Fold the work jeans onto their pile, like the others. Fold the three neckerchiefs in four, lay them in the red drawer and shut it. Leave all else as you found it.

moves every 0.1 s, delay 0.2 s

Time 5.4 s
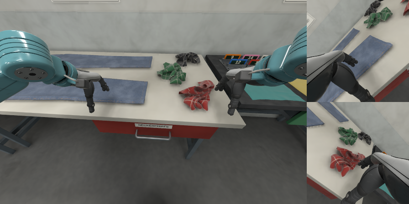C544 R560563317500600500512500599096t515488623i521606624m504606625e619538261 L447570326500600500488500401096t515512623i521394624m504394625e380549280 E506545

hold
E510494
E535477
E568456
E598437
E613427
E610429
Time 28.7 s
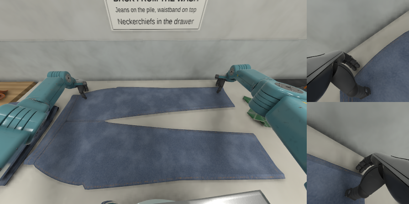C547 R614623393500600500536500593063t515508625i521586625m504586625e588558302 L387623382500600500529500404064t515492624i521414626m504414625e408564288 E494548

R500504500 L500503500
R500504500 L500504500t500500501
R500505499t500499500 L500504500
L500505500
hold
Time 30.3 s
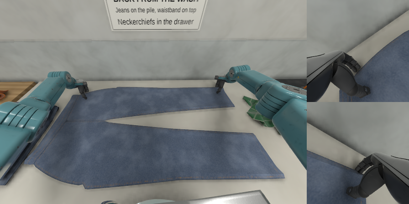C547 R613624392500600500536500593051t515514624i521579625m504581625e594558300 L387623382500600500529500404055t515491625i521420626m504421625e409563290 E494548

R499505497t500504500i500495500m500495500 Lt500497500i500503500m500501500
Rt500504500i500495500m500495500 Lt501487499i500508499m500504499
R500504498t500504500i500496500m500495500 Lt500500499i500505500m500503500
R500505498i500496500m500495500 Li500506500m500505500
Rt500503501m500495500 Lt500502500m500504500
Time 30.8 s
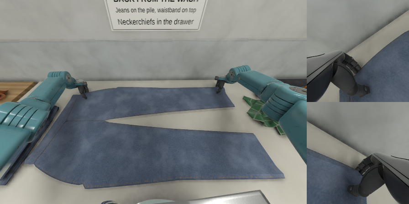C547 R613624391500600500536500593039t515519624i521572625m504574625e596558298 L387623382500600500530500404048t515489625i521427626m504426625e409563290 E494548

Rt500503501 Lt500487499i500506498m500502499
Rt500504500 Lt501474497i500513496m500505498
R501505500t500503500 Lt502465492i500518494m500508497
Rt500512497i500492498m500496498 L499505501t502469492i500515495m500508497
R501504501t501522494i500486496m500493497 Lt501481494i499510497m500508499
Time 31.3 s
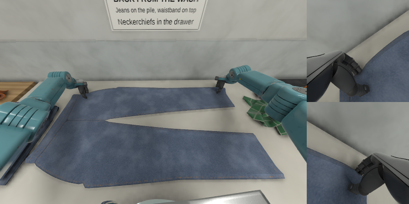C547 R612623390500600500536500593031t516522625i521568625m504568625e597558298 L387624382500600500530500404025t516477623i521440623m505434624e409563290 E494548

Rt502523494i500486496m500492498 Lt500492498i499505499
Rt500514496i500493498m500495499 Lt500497500i500503501m500502501
R500503500t499502500i500499500m500498500 L499504500t500500501i500501501m500501501
Rt499498501i500501501m500499501 Lt499501502i500500502m500501502
R501504500t499495502i500502502m500500501 Lt499503502i500499502m500500502
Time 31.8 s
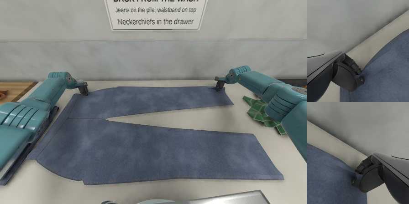C547 R612624390500600500536500593004t517539620i521556622m504560623e597558298 L387624382500600500529500404003t517463621i520448622m505442622e409564290 E494548

Rt499494502m500500501 Lm500500501
Rt499494503i500502502 Lt499503501m500501501
R500505500t499494503i500501501 Lt499503501
Rt499495502
Rt499494502i500501500m500500501 Lt499503501i501498501m500499500
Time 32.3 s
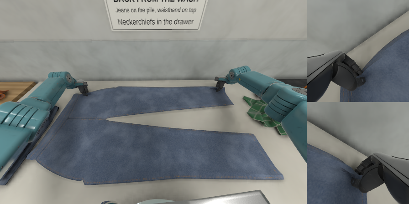C547 R613624390500600500536500593008t517537622i521558625m504560624e597558298 L387624383500600501529501404005t516466623i521447624m505443625e409563290 E494548

R500505499i500503500m500502501 Lt499504501i501493501m500495500
Rt498493502i500505501m500504501 L499505498t499505501i500489501m500492500
Rt498493501i500505500m500504500 Li500489501m500492501
Rt498491502 L499505499t499506502i500491501m499494501
Rt498491502i500502500 Li500493501
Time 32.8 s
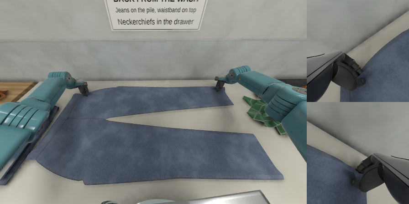C547 R612624390500600500536500593012t516535623i521562626m504563626e597558298 L387624382500600501529501404013t516467623i521440625m505438625e409563290 E494548

Rt499490502 Lt499506501i500495500m499497500
R500505500t499493502m500499500 Lt499502501i500499500m500499500
Rt500498501i500499500 L499505499t500497500i500503500m500502500
R500505499t500508498i500493498m500497499 Lt501488497i500510498m501505499
Rt501516495i499488496m500494498 Lt502479492i499515495m501508497
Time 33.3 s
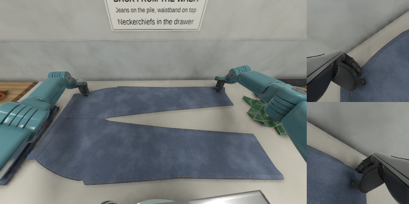C547 R613624391500600500536500593018t516532624i521565625m504564625e597558298 L387623382500600501529501404019t516468624i521434625m504434625e409563290 E494548

Rt502519493i499487495m500493497 Lt502477490i499516494m501509496
Rt502521491i499487495m500493497 L500503500t502480491i499512495m500507497
Rt502519492m500494498
Ri500488496 L499503500i500512496
L499504500m500505499
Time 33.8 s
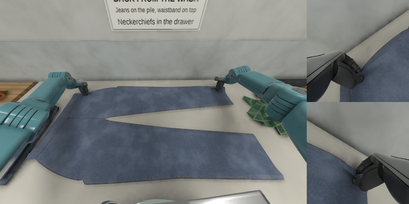C547 R612624390500600500536500593001t516541621i520557623m504558623e597558297 L387624382500600501529500404001t517458621i520443623m504441623e409564290 E494548

R501504500t502516493i500488496m500495499 Lt501484493i500511496m500504499
Rt501515494i499489496 Lt501484494m500504499
Rt502520491i499486495m500493498 L499505499t502480491i499514495m500506498
R501505500t502521490i499485494 Lt502479491
Rt502522490m500493497 Lt502479490i500515494m500507497
Ri499484494 L499505499i500516494
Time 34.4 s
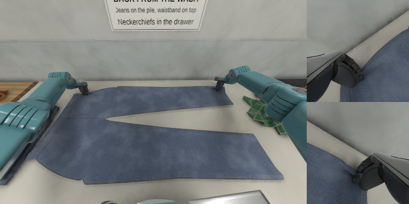C547 R612624390500600500536500593000t516541622i521556624m504557624e597558298 L387624382500600501529501404000t517458622i520442624m504442624e409564290 E494548

Rm501493497 Lt502478490
R501504500t502523490i499484493
Rm501492497 Li499516493m501507497
Rt502524489i500484493 Lt501477489i499517493
Ri501483493 L500505499
Rm500491496 Lt501477489
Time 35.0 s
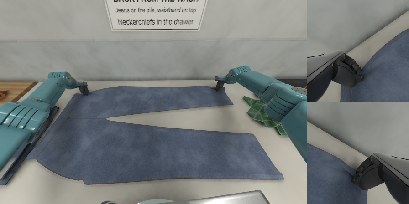C547 R612624391500600500536500593000t516541623i519556624m505556624e597558298 L387624382500600501529501404000t518458622i522443625m504443624e409564290 E494548

L500505500
hold
Rt501525488 Lm500507497
hold
hold
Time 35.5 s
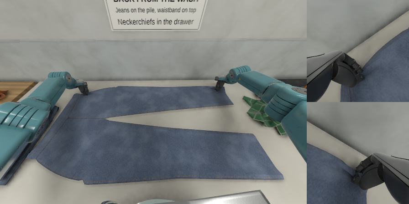C547 R613624390500600500536500593000t518541623i523556625m505556624e597558298 L387624382500600501529501404000t518458622i523443625m504444624e409563290 E494548

R500499498 L500499499m501507497
R499491497i497483492 L500493498
R500482495 L500486496
R499476493 L499480494m500507497
R500474491 L499478494t501477489
R500475491 L499480494
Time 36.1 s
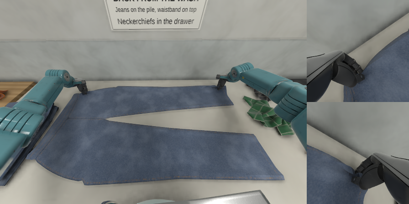C547 R612619388500600500536500593000t516542623i520556625m505555624e602556295 L387620381500600500529500404000t518457622i523443625m505444624e406565287 E494548

R500476490 L499480493
R500476490 L499480492t501476489i497518493
R500475489 L499481491i497518492
R500476488 L498482491t501476488m501507497
R501476487 L498481490i497519492m501508497
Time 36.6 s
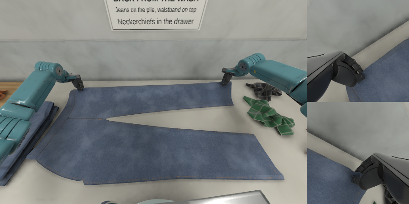C547 R612606384500600500536500593000t516542623i519556625m505555624e610549289 L387609377500600500529500404000t518457623i523443625m504445624e399567282 E494548

R501476486 L498481489
R501476485 L498481488t501476488
R500477483 L498482487i502518492
R500478482 L498482486t502475488
R500478482 L499483485
